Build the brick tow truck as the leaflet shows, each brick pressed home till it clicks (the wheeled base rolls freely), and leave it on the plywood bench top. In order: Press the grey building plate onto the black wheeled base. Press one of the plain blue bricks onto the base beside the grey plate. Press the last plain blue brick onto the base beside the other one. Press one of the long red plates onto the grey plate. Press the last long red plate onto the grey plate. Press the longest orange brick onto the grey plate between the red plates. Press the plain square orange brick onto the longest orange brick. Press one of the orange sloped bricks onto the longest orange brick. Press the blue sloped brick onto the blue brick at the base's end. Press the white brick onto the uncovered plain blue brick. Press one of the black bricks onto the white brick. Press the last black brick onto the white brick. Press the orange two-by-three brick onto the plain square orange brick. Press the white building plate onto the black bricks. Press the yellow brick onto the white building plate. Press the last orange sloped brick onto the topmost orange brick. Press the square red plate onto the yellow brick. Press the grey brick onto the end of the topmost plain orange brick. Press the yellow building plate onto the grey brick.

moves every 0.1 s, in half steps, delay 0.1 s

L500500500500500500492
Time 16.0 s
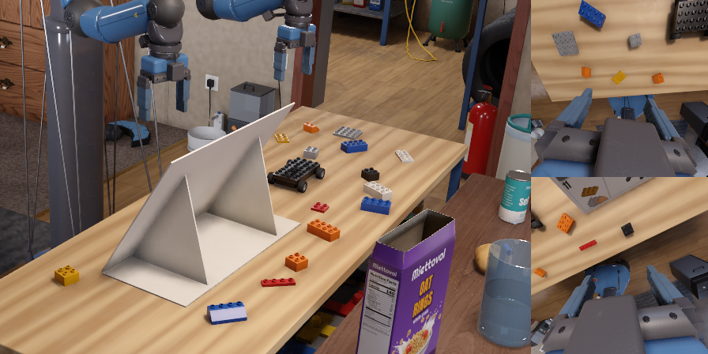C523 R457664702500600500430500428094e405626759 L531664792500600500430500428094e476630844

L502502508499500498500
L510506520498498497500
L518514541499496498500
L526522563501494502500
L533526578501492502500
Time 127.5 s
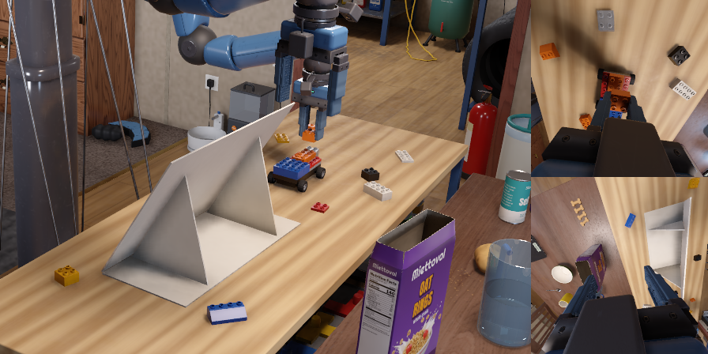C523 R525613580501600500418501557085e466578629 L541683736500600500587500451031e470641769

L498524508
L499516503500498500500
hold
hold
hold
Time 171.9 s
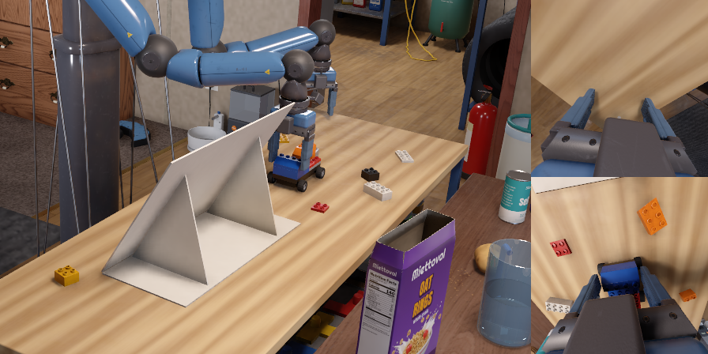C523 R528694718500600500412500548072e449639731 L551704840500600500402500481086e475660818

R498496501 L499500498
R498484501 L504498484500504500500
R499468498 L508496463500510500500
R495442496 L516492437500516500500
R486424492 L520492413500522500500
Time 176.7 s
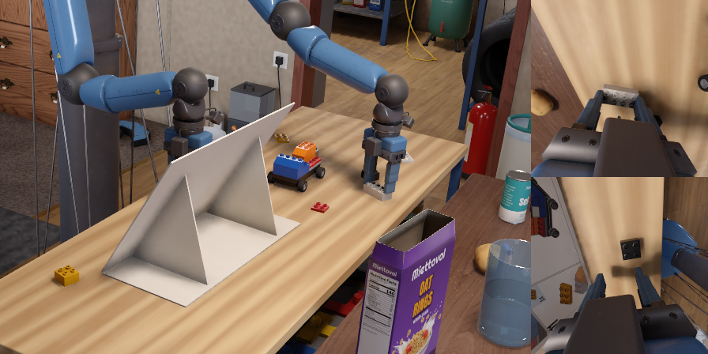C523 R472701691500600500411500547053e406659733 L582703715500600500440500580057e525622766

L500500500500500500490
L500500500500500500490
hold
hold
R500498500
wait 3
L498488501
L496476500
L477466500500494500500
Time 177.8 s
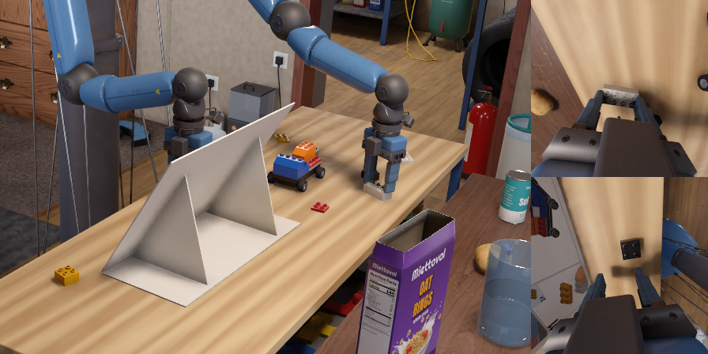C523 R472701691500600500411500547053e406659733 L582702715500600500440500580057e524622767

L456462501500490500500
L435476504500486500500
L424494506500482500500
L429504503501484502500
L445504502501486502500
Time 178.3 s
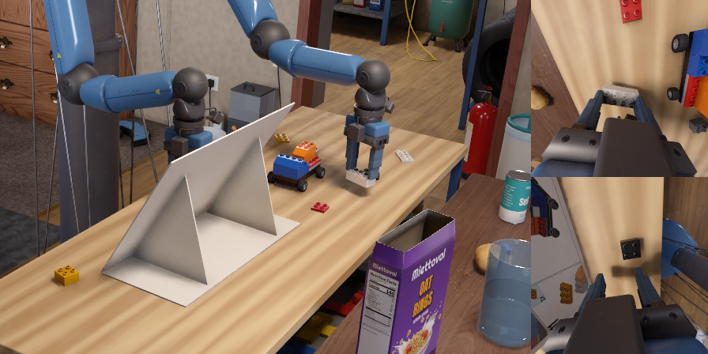C523 R472701691500600500412500547053e406659733 L569696716501600500432501573057e512637773

L463504501498490501500
L477504500
L488502500501498502500
hold
hold
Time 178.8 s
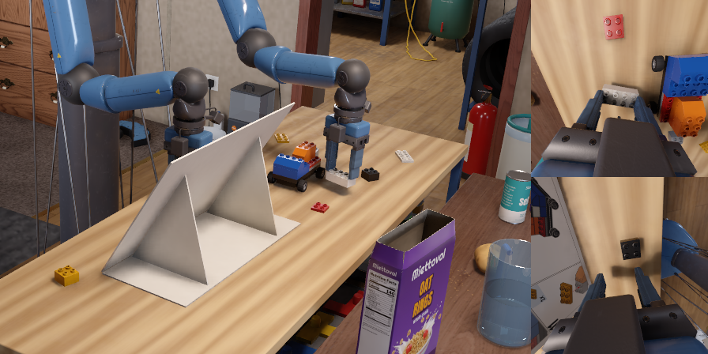C523 R472701691500600500411500547053e406659733 L559697716500600500426500567057e506642775

L500498500
R500490500e502490499 L500488500e498492501
R500474500e502474499 L500472500e498476501
R500458500e502462499 L500458500e498462501
R498450501e502458499 L498450501e500460500
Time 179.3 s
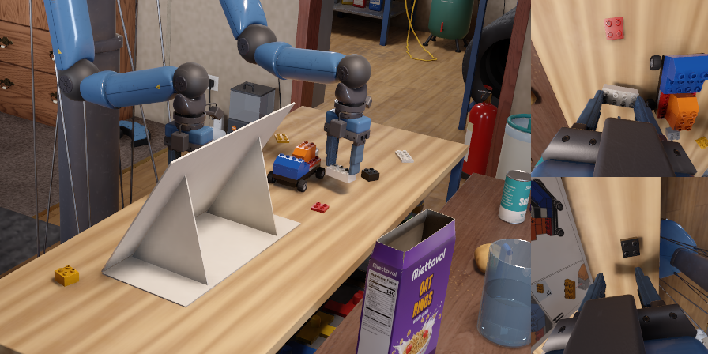C523 R472697691500600500411500547053e406656732 L559693716500600500426500567057e506639775

R498452501e502460499 L498452501e498460501
R500458500e502460499 L500460500e498462501
R500464500e500460500 L500464500e500462500
R500474500e498460501 L502472499e498462501
Re498476501 Le498476501
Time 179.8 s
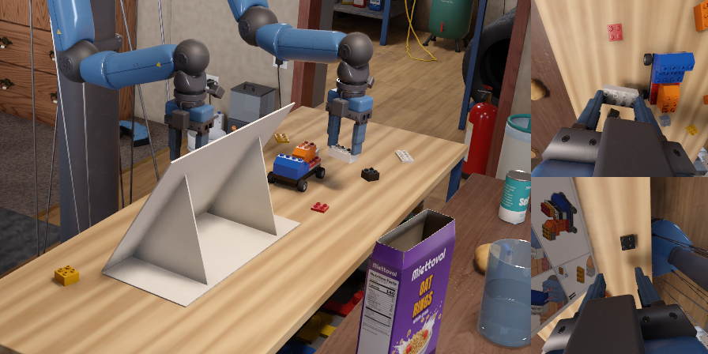C523 R472685691500600499411500547053e406645732 L559681716500600500426500567057e506628775

hold
hold
L500498500
hold
L497498502
L485496507500496500500
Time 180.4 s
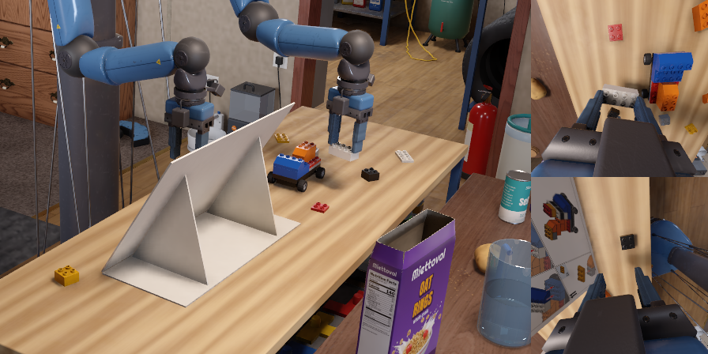C523 R472684691500600500411500547053e406642733 L559681716500600500426500567057e506625775

L468494512500492500500
L445492521500486500500
L429490529500482500500
L424490529500482500500
L430490528500482500500
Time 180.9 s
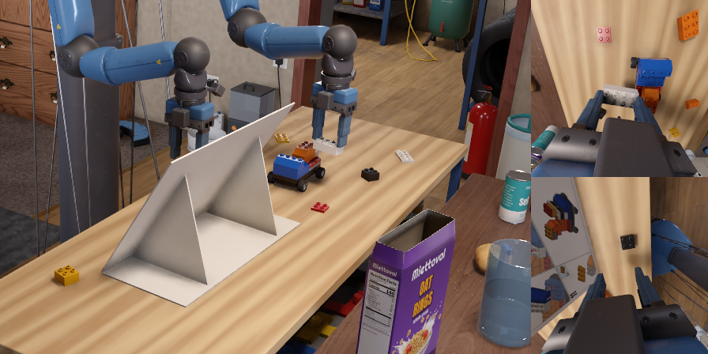C523 R472684691500600500411500547053e406642733 L548679720500600500420500560057e498632781

L440494524500484500500
L453502519501488502500
L469514511501492502500
L483522506
L492520502500498500500
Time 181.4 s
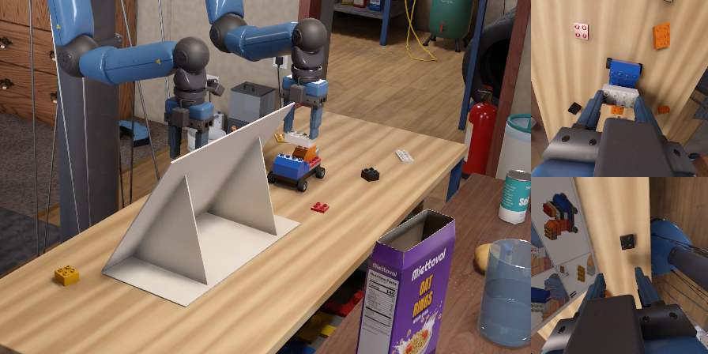C523 R472684691500600500411500547053e406642733 L534679726500600500413500549057e488638789

L498512501
L500506500
hold
hold
hold
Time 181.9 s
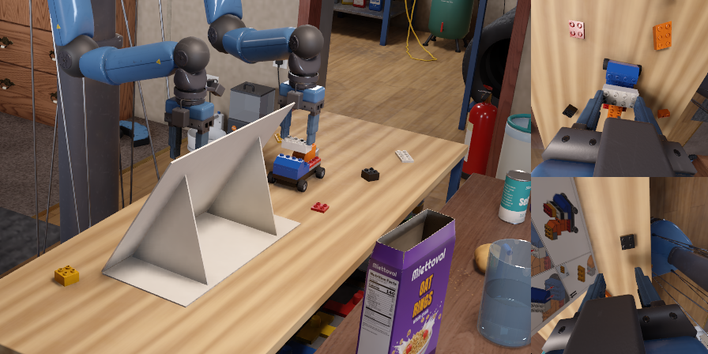C523 R472684691500600500411500547053e406642733 L533682726500600500412500548057e487638790

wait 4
L498500497
L497504495
L498512497
L499518498
L500520500
L500520500
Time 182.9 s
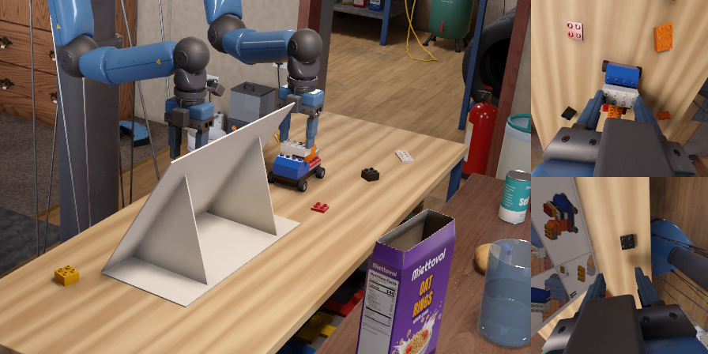C523 R472684691500600500411500547053e406642733 L532685725500600500412500548057e487638790

L500518500
L500514500
L498510501
L498508501
L500504500
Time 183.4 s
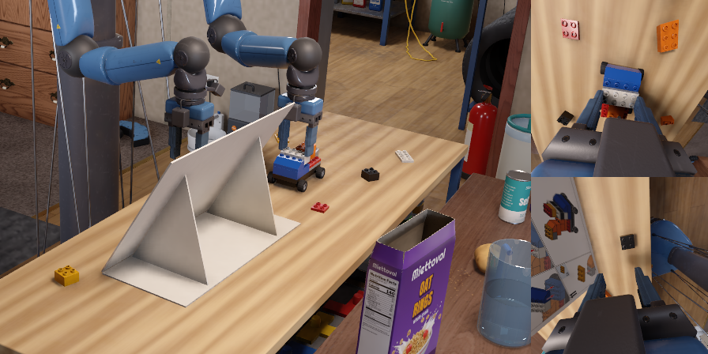C523 R472684691500600500411500547053e406642733 L532689725500600500412500548057e487639791

L502504499
L503514501
L500524504501500502500
L499534505
L497542507504500502500
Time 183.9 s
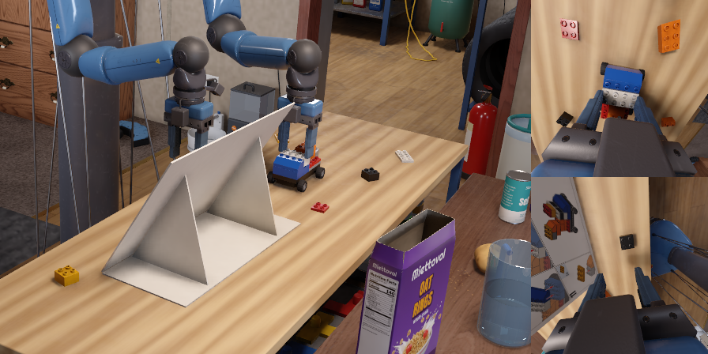C523 R471684691500600499411501547053e406642733 L533690725500600500412500548057e487638791

L498538508
L498536508
L499520505501500502500
L499506503
L498502501
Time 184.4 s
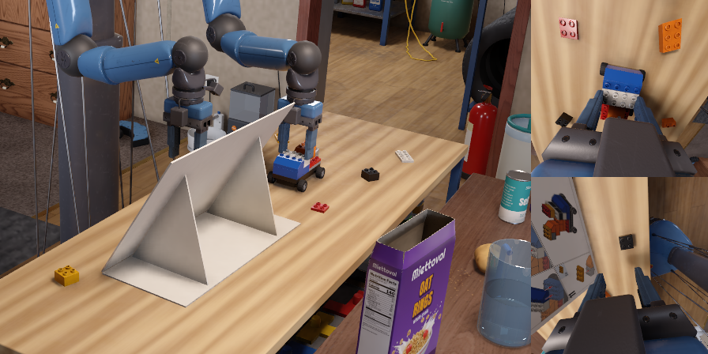C523 R471684691500600499412501547053e405642733 L533691725500600500412500548057e487638791

hold
L498502501500500500500
hold
L500502500501500502510
L500500500501500502504
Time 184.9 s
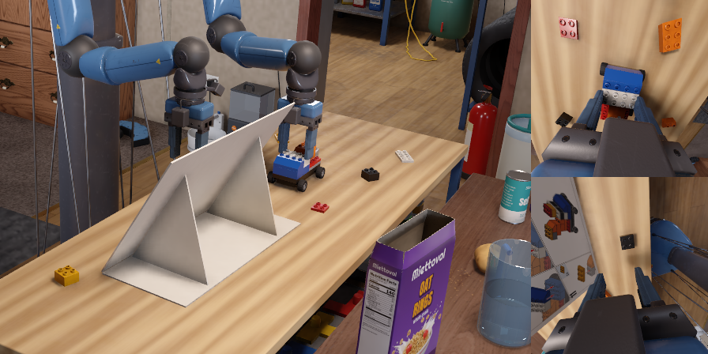C523 R472684691500600499411500547053e406642732 L533691726500600500412500548057e487639791

L500498500500500500507
hold
hold
hold
L500498500
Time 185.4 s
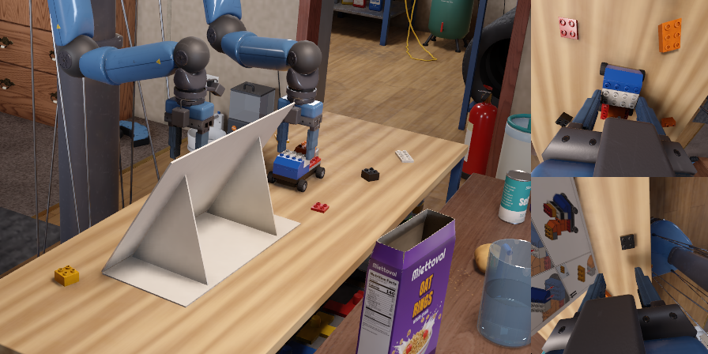C523 R472684691500600500411500547053e406642733 L533691725500600500412500548064e487639791

R491506496 L500490500
R480512491 L500478500500498500500
R466524483 L505462497500490500500
R456534477500502500500 L509452492500482500490
R460540480 L513464490500478500500
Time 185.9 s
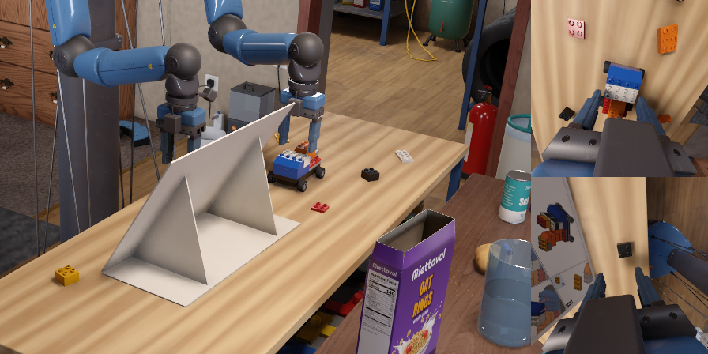C523 R466688688500600500412500547053e403643733 L534685725500600500410500543064e488638790

R473540486 L514480489500476500500
R487532494 L511492491500480500500
R499522498 L507496496500488500500
R500510500 L503498498500494500500
R500502500500500500500
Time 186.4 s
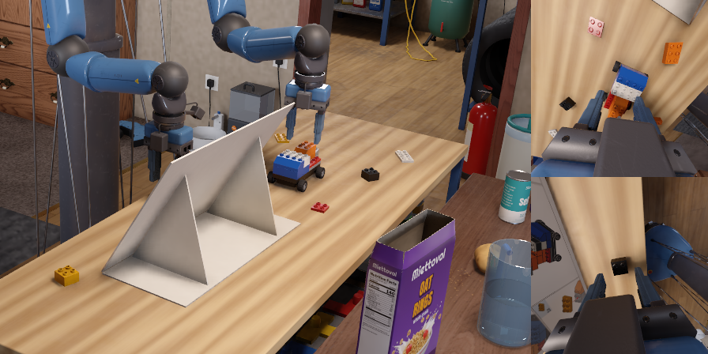C523 R462697685500600500412500547053e399643735 L536680723500600500404500528054e490637787

hold
hold
hold
hold
R497520499
R496540498
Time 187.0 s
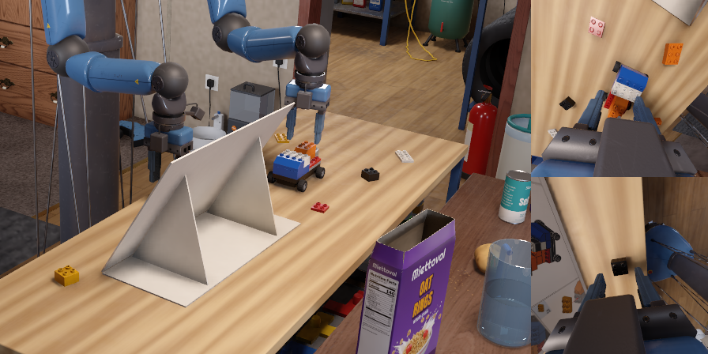C523 R462697685500600500412500547053e399643735 L536680723500600500404500527054e490636787

R496544498
R499534498500500500460
R500520500500500500460
R500510500500500500460
hold
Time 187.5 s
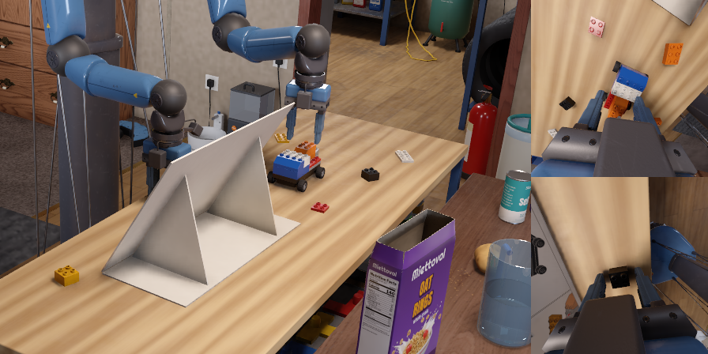C523 R461706685500600500412500547053e399643735 L536680723500600500404500527054e490636787

R500500500500500500460
R500498500500500500467
hold
hold
hold
R501484502
